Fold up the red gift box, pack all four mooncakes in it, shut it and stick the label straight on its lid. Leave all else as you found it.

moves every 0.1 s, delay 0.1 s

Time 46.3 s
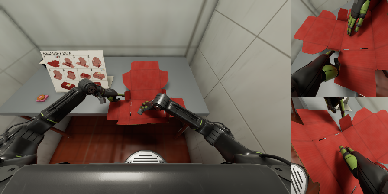C554 R510647321512597479455524586029t555604574i526644596m501652603r482644599l460623585e582613278 L451640338487599489426483435000t531417587i527356597m505463567r490462559l479462554e392595272 E500554

Rm509475520 L532510510499505500500i508499498m500497497
L524516514500504500500i501506507m500497498
Rm510476519 L515518514500504500500i491509511
Rm510477519r500502498 L507512509i489509510
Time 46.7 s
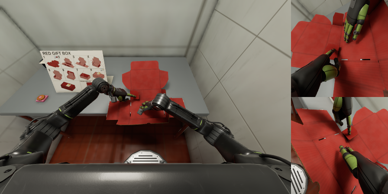C554 R510647321512597479456524586029t555604574i526644596m501652604r482644599l460623585e582613277 L462646343486598490421483441000t531417587i532359600m505460564r490462559l479462554e401600279 E500554

Rm511477518r500503496 L500503502i489510509
Rr500502497 L492490493500498500500i489507505
Rm511477518r500502497 L486479486500497500500i492502501
Rm510478518r500502497 L478478484500496500500i498492493
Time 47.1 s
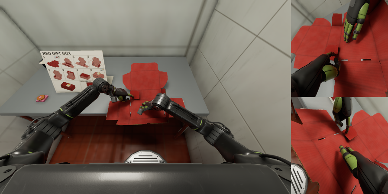C554 R510647321512597479456524587029t555604574i526644596m503652604r483644599l460623585e582613277 L459642340487599490422483440000t531417587i518368607m505460564r490462559l479462554e398598276 E500554

Rr500502498 L471482485500496500500i506492493
Rm511479517r499503496 L467489482499496500500i508495495
Rr499502497 L467496479499496500500i506499499
Rm511479517r500502497 L471504470500496500500
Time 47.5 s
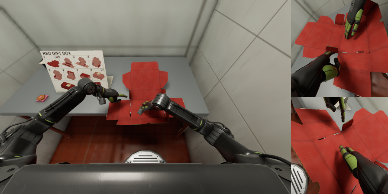C554 R510647321512597479456524587029t555604574i526644596m503652603r482644599l460623585e582613277 L446637332487599489426483435000t531417587i525359600m505460564r490462559l479462554e386592266 E500554

Rm511479517r500502497 L476509461500495500500
Rr500502497 L479512455499495500500
Rm511480517r500503496 L481512454499495500500
L483510454500494500500
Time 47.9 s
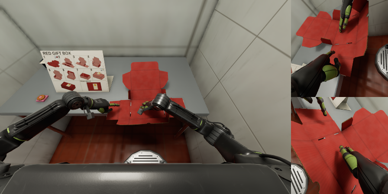C554 R510647321512597479457525587029t555604574i526644596m503653603r483643600l460623585e582613278 L436641313488599488431483429000t531417587i526360600m505460564r490462559l479462554e374581248 E500554

Rm512480516 L486509454500494500500
Rr500502498 L493511457499496500500
L501513461499498500500
Rr499502497 L507513465
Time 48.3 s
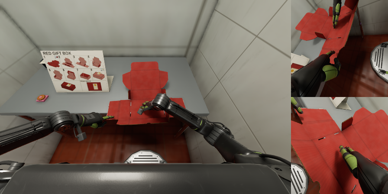C554 R510648321512597478457525587030t555604574i526644596m504653602r483645598l460623585e582613278 L433646293489599487436483425000t531417587i526360600m505460564r490462559l479462554e368563239 E500554

Rr499502497 L512511471500499500500
Rr500501499 L520505485
Rr500499501 L526498502
L520491518499502501500
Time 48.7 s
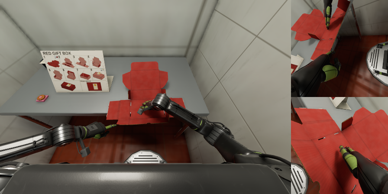C554 R510648321512597478457525587030t555604574i526644596m504653602r482646596l460623585e582613278 L441648286489599488437484424000t531417587i526360600m505460564r490462559l479462554e370570238 E500554

L512486530499504501500
Rm512480517 L507487537499507500500
L506491540500510499500i501499499
L511495539500513500500
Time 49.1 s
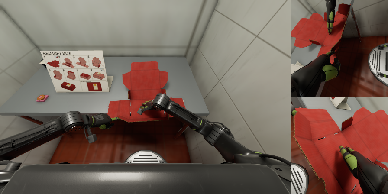C554 R510648321512597478457525587030t555604574i526644596m504653602r482645598l460623585e582613278 L445643300488599488429483431000t531417587i526360601m505460564r490462559l479462554e374582245 E500554

L518498536500514500500i500498497
L527500527500515500500i499497497
L533502515500516500500i499496496
L533505501500515500500i499497497
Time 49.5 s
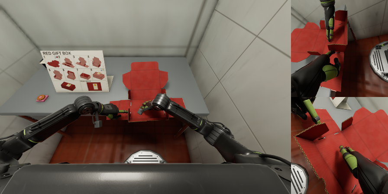C554 R510648321512597478457525587030t555604574i526644596m504654602r482645598l460623585e582613277 L456643311485598491415483450000t531417587i525358599m505460564r490462559l479462554e384594258 E500554

L529508491500513500500i500499499
L520511488500509500500i502500500
L511512490500505500500i504500499
Rm511479518 L504508494i505498497
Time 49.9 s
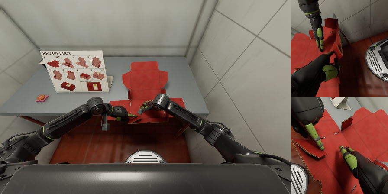C554 R510648321512597478457525587030t555604574i526644596m505654602r482645598l460623585e582613277 L465648307484598494409482462000t531417587i526358599m505460564r490462559l479462554e389599261 E500554

L501503498i505499498
Li506503503
Li505507507
L500501500i504508508
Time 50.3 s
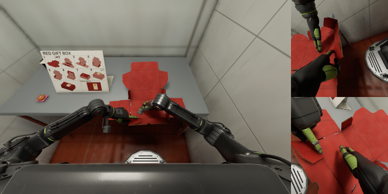C554 R510648321512597478457525587030t555604574i526644596m505653602r482645598l460623585e582613277 L465648307484599494409483462000t531417587i528358598m505460564r490462559l479462554e389600260 E500554

Li503507507
Li501506506
L497500500499500501500i500504505
L489491505499497501500i498504505
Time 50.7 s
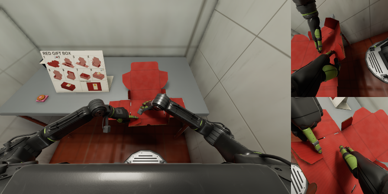C554 R510648321512597478457525587030t555604574i526644596m505654602r482645598l460623585e582613277 L465648307485599494409484462000t531417587i527360601m505460564r490462559l479462554e389600260 E500554

R500514494m510479517 L481482511499492501500i497503504
R500511495 L476481512500490501500i497499499
R500508495 L473487507500491500500i499496495
R499504496 L471493503500491500500i501496495
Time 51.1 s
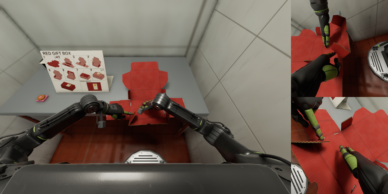C554 R510647321512597477457526587029t555604574i526644596m505652604r482645598l460623585e581613278 L456641310485599492415483450000t531417587i524362603m505460564r490462559l479462554e383593257 E500554

R499500496m510481515 L470496499500491500500i502496495
R498496496 L470498496500491499500
R498491496 L469498493501490498500
R498486495493499497500m503485511 L469497489503489497500i501496495
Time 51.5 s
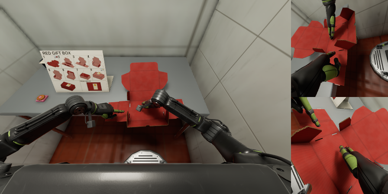C554 R510643320515595472456532584024t555604574i526644596m513641613r482645598l460623585e579611280 L443640308488599490423485438000t531417587i526361602m505460564r490462559l479462554e375582248 E500554

R498482496m500491507 L472496487505488496500
R499483498m497508495 L479497488504491496500i500496495
R499488498m493518486 L486498491503494497500
R500493499m492516486 L493498496
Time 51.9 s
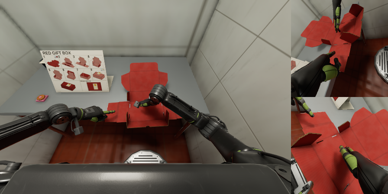C554 R509637319517593468457536583024t555604574i526644596m510643612r482645598l460623585e577610284 L433639304495600495432493427000t531417587i526360601m505460564r490462559l479462554e369563240 E500554

Rm494510490
Rm497505495
hold
R501499499
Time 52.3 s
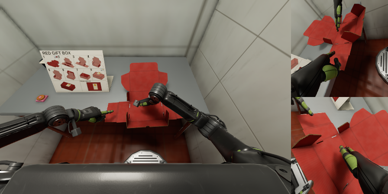C554 R509637319517593468457536583030t555604574i526644596m504654602r482645598l460623585e576609284 L433639304495600495432493427000t531417587i526360601m505460564r490462559l479462554e369561240 E500554

hold
R502499499 L501499498
hold
R502499499
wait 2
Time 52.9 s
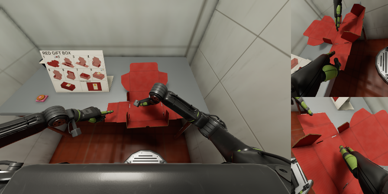C554 R509637319517593468457536583030t555604574i526644596m504654602r482645598l460623585e577609284 L433639304495600495432493427000t531417587i526360601m505460564r490462559l479462554e369561240 E500554

hold
R511493498502494502500 L495500496503501497500
R520486497505486504500 L489501493506502494500
R524483497505483505500 L487502491507503493500
R523484497504484504500 L488502491507503493500
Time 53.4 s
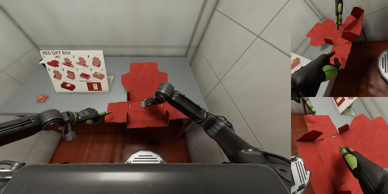C554 R516632318517595476442530576030t555604574i526644596m504654602r482645598l460623585e586607282 L429639302503600502430503429000t531417587i526360601m505460564r490462559l479462554e368549239 E500554

R516488498503489503500 L492501493505502495500
R509493499502494502500e507497497 L496500496502502497500e501492501
R507495500501496501500e509495499 L497500498502501498500
R507495499501495501500 L494500499502500499500
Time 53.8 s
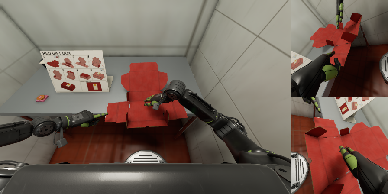C554 R521629318517597481432525569030t555604574i526644596m504654602r482645598l460623585e593605280 L426640300509599507429511431000t531417587i526360601m505460564r490462559l479462554e368544240 E500554

R508495499502495501500e506497499 L493500498502500500500e499501492
R508495498502496501500e508497497 L496500497502501499500e499507487
R507495499501495502500 L500499497502502497500
R509494505500491503500 L500499497502502497500
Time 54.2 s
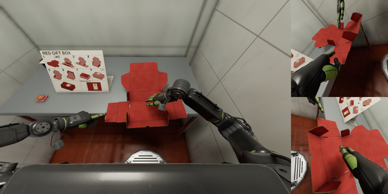C554 R524627319516598485426522564030t555604574i526644596m504654602r482645598l460623585e597603279 L424641300510599510429514431000t531417587i526359601m505460564r490462559l479462554e368546236 E500554

R511494511499486504500 L498500498502502498500
R511494517498484504500 L499500499502501499500
R510495520497484505500
R509495520496484505500
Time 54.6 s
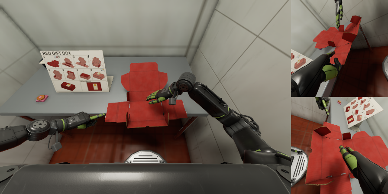C554 R528625325514598485412519544030t555604574i526644596m504654602r482645598l460623585e599599281 L423641300513598512428518433000t531417587i526359601m505460564r490462559l479462554e368547234 E500554

R508495520497484505500
R507495520497483505500
R508495520496483505500
R508496520497484505500
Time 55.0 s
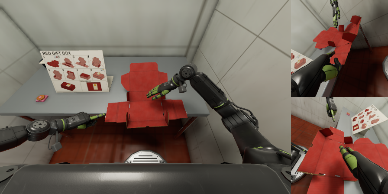C554 R531623335511598482403514519030t555604574i526644596m504654602r482645598l460623585e596595287 L423641300513598512428518433000t531417587i526359601m505460564r490462559l479462554e368547234 E500554

R508496520497484505500
R508495520497484505500
R507495520497483505500
R507496520497483504500
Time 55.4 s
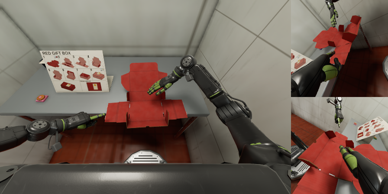C554 R533621344508598480400506494030t555604574i526644596m504654602r482645598l460623585e589590295 L423641300513598512428518433000t531417587i526359601m505460564r490462559l479462554e368547233 E500554

R508496520497484504500
R507497516498487504500
R505497511498491503500
R503498505499495501500
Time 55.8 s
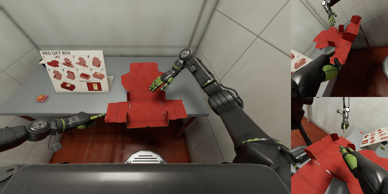C554 R536620351506597477404500474030t555604574i526644596m504654602r482645598l460623585e580583303 L423641299513598512428517433000t531417587i526359601m505460564r490462559l479462554e368547233 E500554

hold
hold
hold
Rt509494503i500496505m500498502r500499501
